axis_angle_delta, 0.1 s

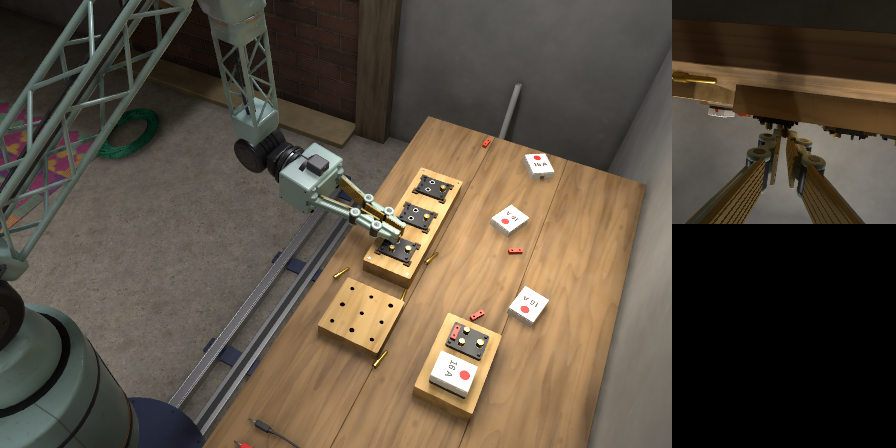R 586 -448 72, -12 -99 -12, 99 -12 0, 9. Base. Camera -80 -690 886, 58 32 -75, 48 -88 0

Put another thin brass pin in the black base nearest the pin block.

position: 0.0 0.0 -0.3; rotation: 0.96 -0.27 -0.09 0.2; gripper: 0.0
base: 0.0 0.0 0.0
